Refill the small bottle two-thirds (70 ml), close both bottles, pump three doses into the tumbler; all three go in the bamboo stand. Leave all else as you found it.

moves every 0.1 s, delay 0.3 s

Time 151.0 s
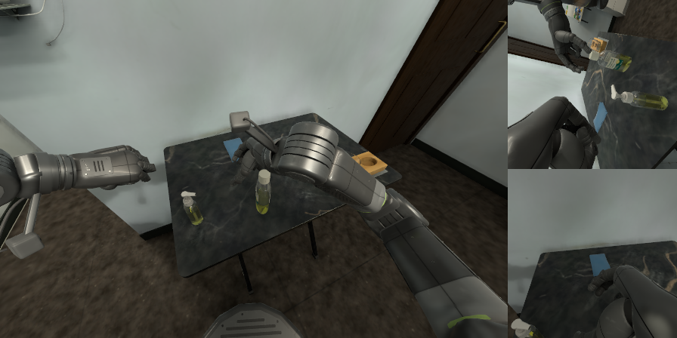C546 R490576323443582503505500600062t515508624i524585626m506586625r490540566l479539559e579585299 L437578319494582557405513471000t521456580i517452625m506456574r490460566l478461560e366547229 E497537

R474516494500498498500e482495503
R488512497500499500500e491504499
hold
hold
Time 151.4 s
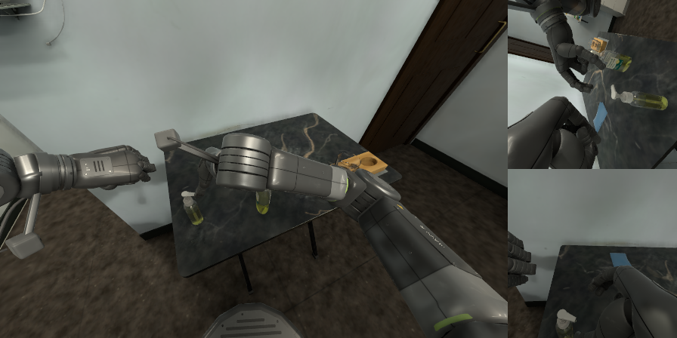C546 R470581318450587499497500600062t515508624i524585626m506586625r490540566l479539559e564576305 L437578319494582557405513471000t521456580i517452625m506456574r490460566l478461560e366547229 E497537

hold
hold
hold
hold
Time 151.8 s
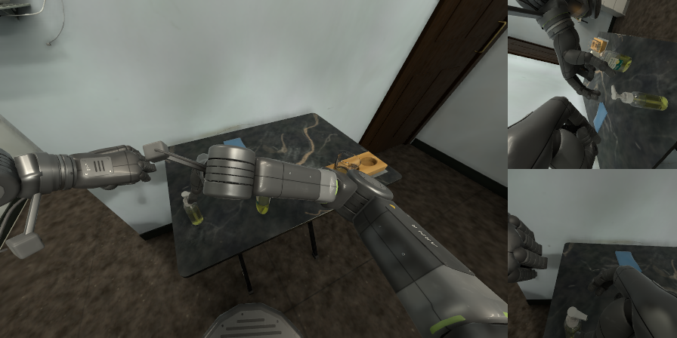C546 R466584317450587498496500600062t515508624i524585626m506586625r490540566l479539559e562577305 L437578319494582557405513471000t521456580i517452625m506456574r490460566l478461560e366547229 E497537

R503498499
hold
hold
hold
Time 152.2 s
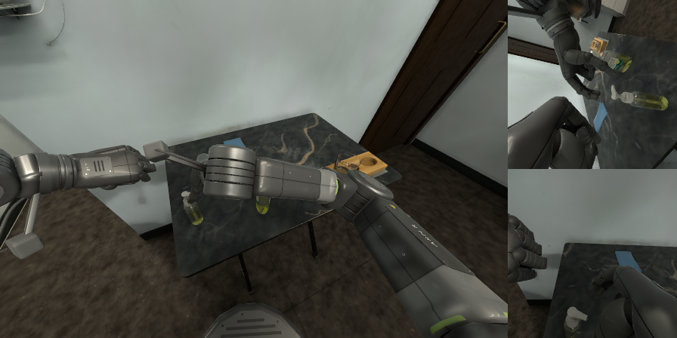C546 R466584317450587498496500600062t515508624i524585626m506586625r490540566l479539559e562577305 L437578319494582557405513471000t521456580i517452625m506456574r490460566l478461560e366547229 E497537

R495508499t500503500i500498500m500497500
R490517498t500506500i500495500m500495500
R487523497m500495500
R487523497t500505500i500495500m500495500
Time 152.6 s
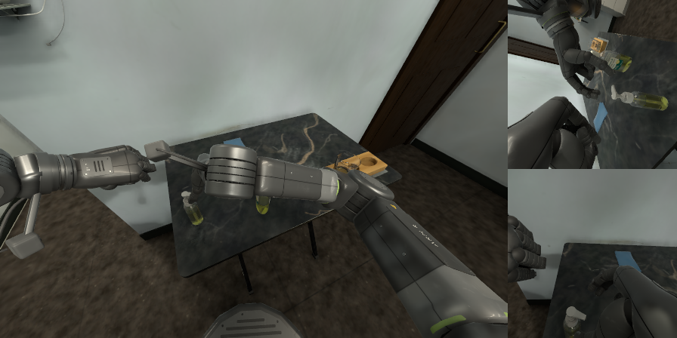C546 R467584317450587498496500600062t515508624i524585626m506586625r490540566l479539559e563577305 L437578319494582557405513471000t521456580i517452625m506456574r490460566l478461560e366547229 E497537

R489521498t500504500i500495500m500495500
R491518499t500504500i500495500m500495500
R495510499t500504500i500495500m500495500
R498503499t500504500i500494500m500495500
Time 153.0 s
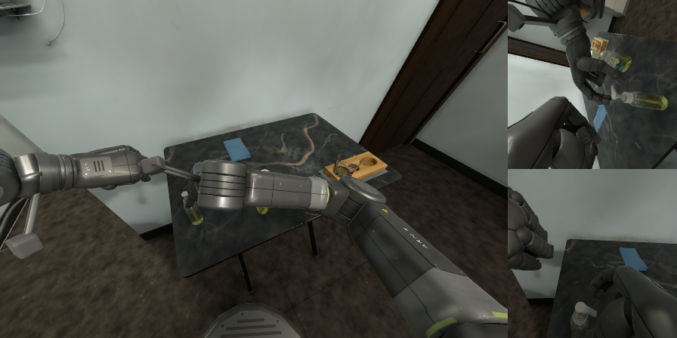C546 R462592317450587498496500600051t515514624i524580626m506580625r490540566l479539559e560581303 L437578319494582557405513471000t521456580i517452625m506456574r490460566l478461560e366547229 E497537

R500499499t500504500i500494500m500495500
Rt499504500i500494500m500495500
R501499499t499504500i500494500m500495500
Rt500504500i500494500m500495500
